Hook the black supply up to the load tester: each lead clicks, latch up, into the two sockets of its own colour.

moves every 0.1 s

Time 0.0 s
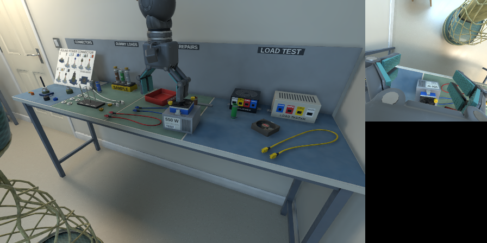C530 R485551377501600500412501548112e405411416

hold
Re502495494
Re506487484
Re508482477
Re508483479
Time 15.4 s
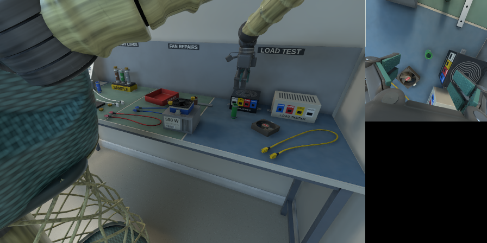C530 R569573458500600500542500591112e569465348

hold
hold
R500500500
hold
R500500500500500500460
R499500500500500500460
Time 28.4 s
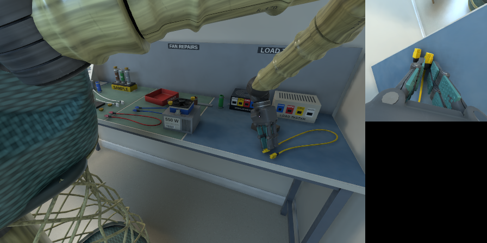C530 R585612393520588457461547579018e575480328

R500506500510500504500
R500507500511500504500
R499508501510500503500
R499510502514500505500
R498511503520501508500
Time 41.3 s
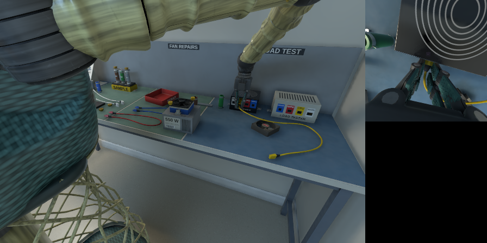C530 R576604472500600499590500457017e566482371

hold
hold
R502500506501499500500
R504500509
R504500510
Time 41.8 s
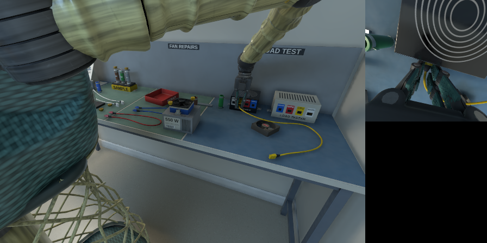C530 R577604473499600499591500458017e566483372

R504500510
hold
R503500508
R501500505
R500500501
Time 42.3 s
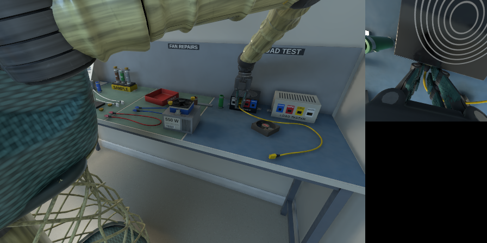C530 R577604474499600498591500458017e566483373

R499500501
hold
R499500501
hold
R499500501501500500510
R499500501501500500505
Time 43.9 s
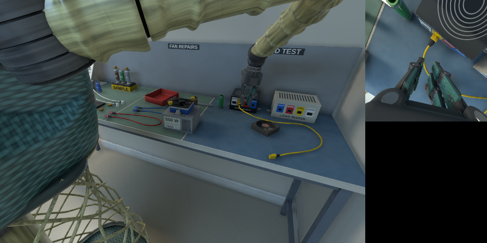C530 R579592457490599500599510496022e572480351

R504493457499467508500
R505496455498468508500
R505498455497468508500
R506499454496467508500
R506499455495467507500
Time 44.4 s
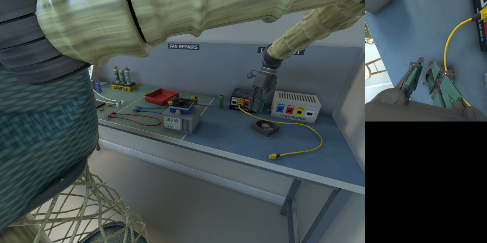C530 R583590433479597487581524553022e575484333

R505500456494468506500
R504501455493467506500
R505503455493467505500
R506505457493468504500
R506509458492467503500
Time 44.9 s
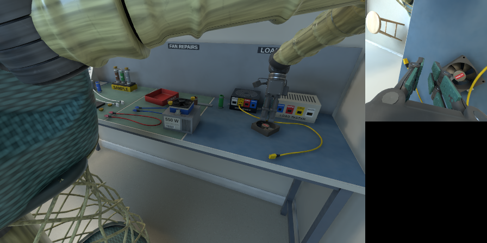C530 R587592410485593465534538586022e575484324

R505512460491468502500
R505514464491470501500
R505515468492472500500
R503514474494477499500
R502512481496483499500
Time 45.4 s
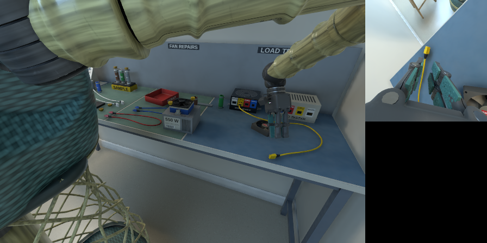C530 R590599391507587451487550586022e575484319

R502510487497487499500
R501508491497491500500
R500504495498495500500
hold
hold
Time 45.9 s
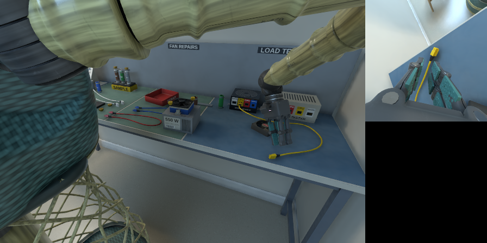C530 R591603387515585449475553581022e575484318

hold
R497505499500503500495
R495511497500506500500
R495515495500508500500
R495516496501508500500
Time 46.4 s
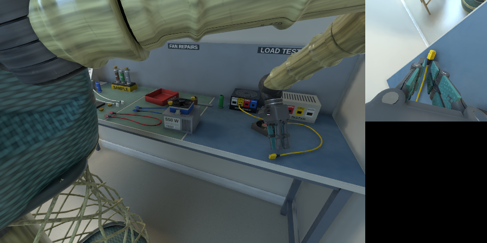C530 R589608385510585448483553583017e576486318

R495514497501506500500e501509498
R496510498e501508499
R498507499500501499500
R499506500
R500504499501500500500
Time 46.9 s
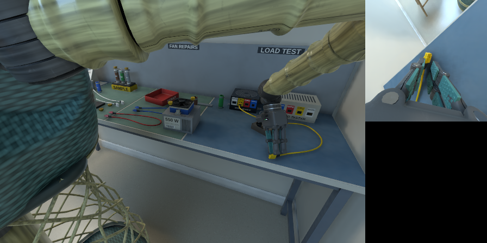C530 R588612385508585448486553584017e576490319

R500503496503500501500
R500503494
R500503494503500500500
R500504495504500500500
R500504495504500500500
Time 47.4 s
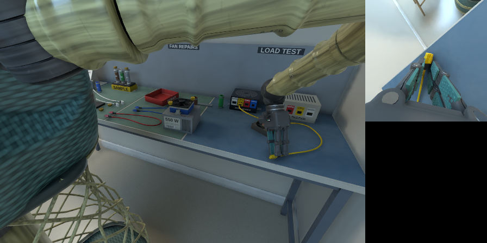C530 R589612382507587452486548586018e576490314

R500505496
R500505498502500500500
R500505500506500500500
R500504500511501501500
R499505500511501501500
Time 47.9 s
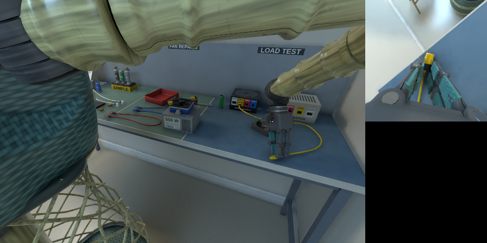C530 R589612381505592460485540590019e575490307

R499507501510500500500
R499508504515500501500
R499506504521501502500
R499507503524501503497
R500507502523500503500
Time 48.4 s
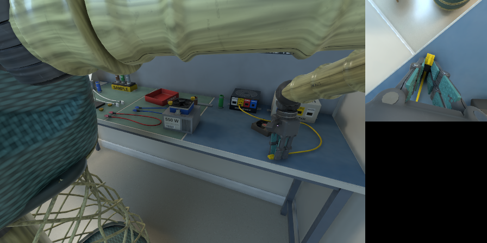C530 R589614381501600491484509598018e571495287

R500506503515500502500
hold
R500504502
hold
hold
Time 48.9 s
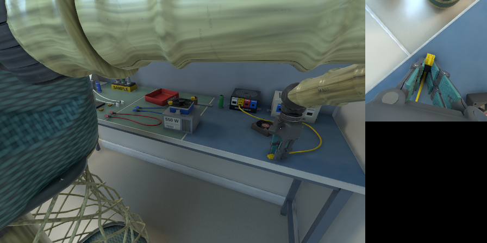C530 R589614381499600499484501599018e569498279

hold
R500504501501500500491
R500504501500500500491
R500504501500500500491
hold
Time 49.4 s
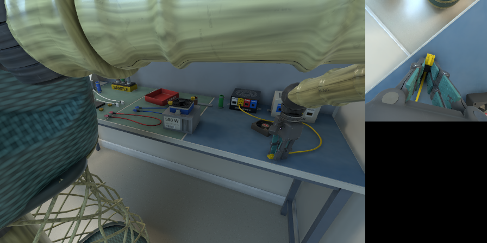C530 R589614381499600499484500599017e569498279

R500498501
R500488501
R502474503500505500500
R505463506500513500500
R509458510500521500500
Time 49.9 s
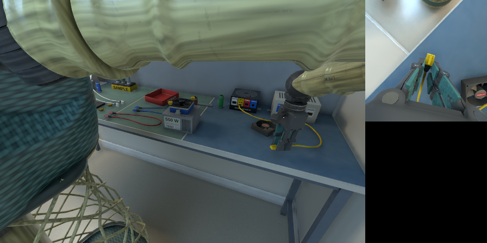C530 R591602383499600500497500600017e567496276

R513458514499527500500
R517461518499531500500e504491511
R520467520500532500500
R523474522500532499500
R526481526500531499500
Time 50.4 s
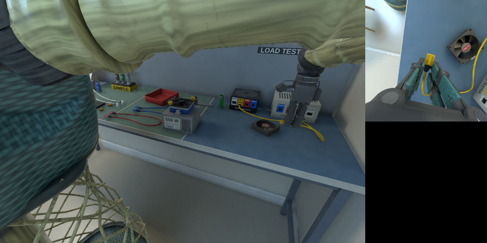C530 R601584394499600500553500585017e569490282

R529487529499531500500
R532493531500532500500
R532498532500532499500
R532503531500532499500
R531508531500532499500
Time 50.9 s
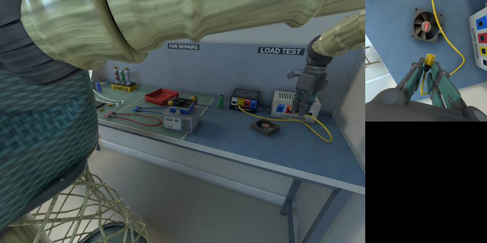C530 R618583412498600500592502539017e574485305

R530513529500531498500
R529518527500531498500
R527522526500532499500
R524525523500530499500
R520526519500526499500
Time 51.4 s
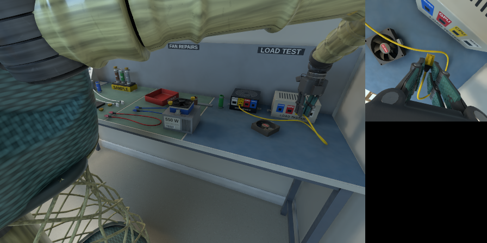C530 R632594427499600499598501483017e576488329

R515523514500521499500
R511518510500516499500
R508514507500512499500
R505511505500509499500
R503507503500506499500
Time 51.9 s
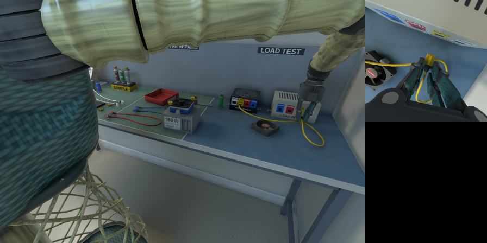C530 R637602432499600500591501458017e576495340

hold
hold
R499499500
hold
R502500505
R506502513
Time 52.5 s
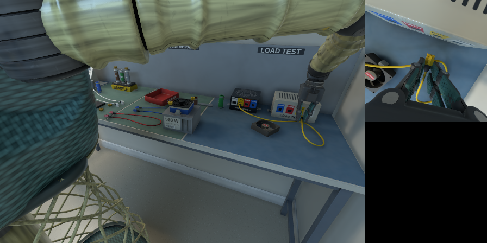C530 R638603432499600500590501457017e575495342

R508502517
R508502517
R507500513
R505499510
R503499507
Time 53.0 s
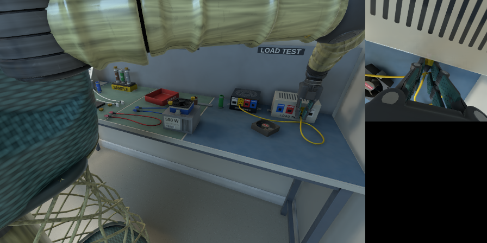C530 R642604440499600500590501457017e574500352

R502500506
R502500506
R501500506
hold
hold
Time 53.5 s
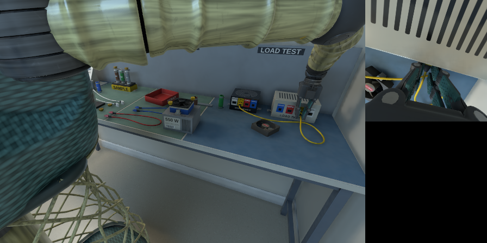C530 R642604441499600499590500457017e573500354

R502500507
R503500510
R504499511
R504499510
hold
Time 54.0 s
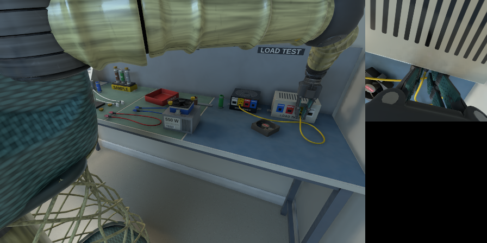C530 R643604443498600498590501457017e573502357

hold
R501500505
R499500501
hold
R499500501
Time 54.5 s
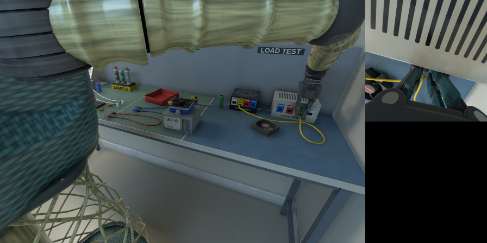C530 R642604443499600499590500457017e573501356

R499499501
hold
R499499501501500500510
R499499501501500500505
hold
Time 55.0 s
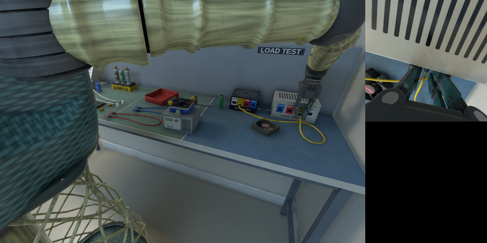C530 R642604443499600500590501457022e573501355

hold
R499498500
R498488498500499500500
R494477498500498500500
R482470502500495500500
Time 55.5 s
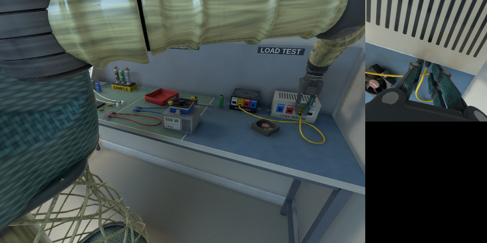C530 R641598442499600500591501459022e574497352

R467469508500490501500
R456471513500487501500
R449475516500485501500
R444482517500484502500
R441490517500484503500
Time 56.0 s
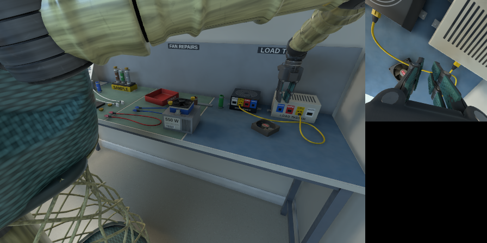C530 R615585449498600500599502484022e574485344

R440496518500485503500
R441498519500485502500
R439499519500485502500
R439500519500485502500
R440500518500485503500
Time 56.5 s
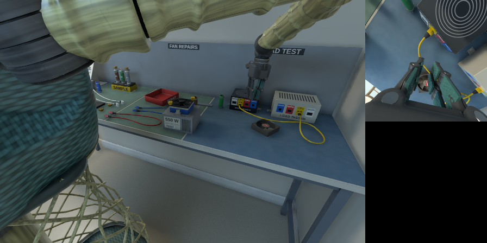C530 R582584457495600499599505512022e573480347

R440500518500484503500
R441499518500484502500
R441499518499485502500e496499520
R440500519499485502500
R441501518499485502500
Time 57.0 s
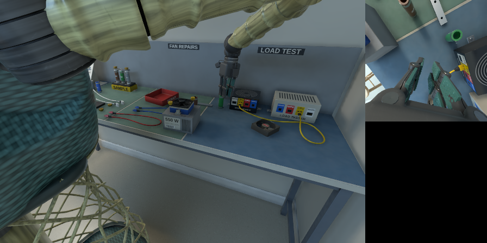C530 R550584466493600496591508540022e570478357

R441499518500485502500
R441499518500485502500
R442499517499486502500
R441500518499485502500
R441500518499485502500
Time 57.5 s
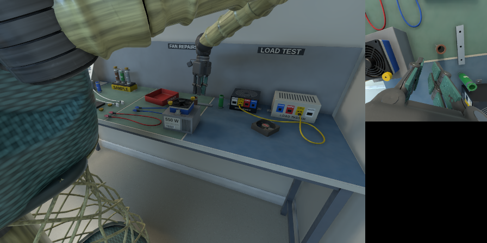C530 R518584474492599493576511564022e564476375

R442500517499485502500
R441499518499485501500
R442500518499485501500
R442500518499485501500
R442499518499485502500
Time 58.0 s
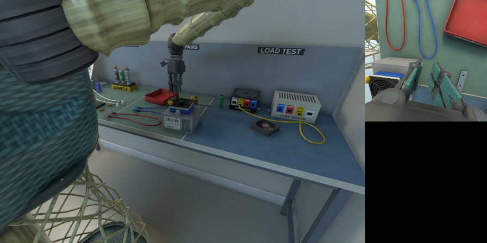C530 R485584482493599488555514583022e552476396

R442500517499485502500
R442502517499485501500
R443508517499485501500
R444514517499485501500
R450521515499485501500
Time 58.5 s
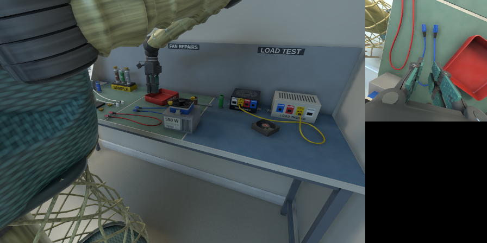C530 R454588490495598483529517594022e534481418

R457525512499486501500
R468523510500489501500
R478520507500492500500
R485516504500494500500
R488512503500496500500
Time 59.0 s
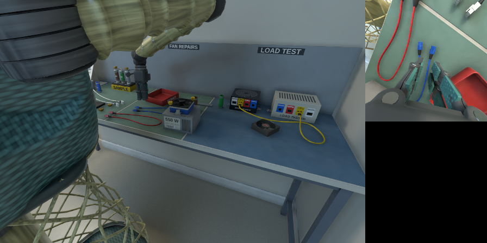C530 R440599494498598481512519597022e521490430

R494506502
R498502500
R501500499
hold
hold
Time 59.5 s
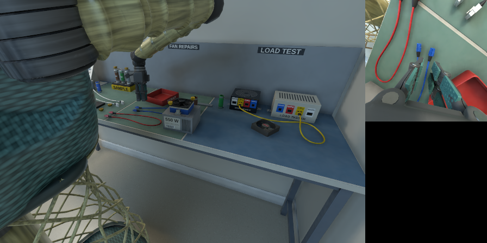C530 R439601494498598481511519598022e520491431

hold
R498504501
R496510501499499500500
R495515501
R494518502499499501500
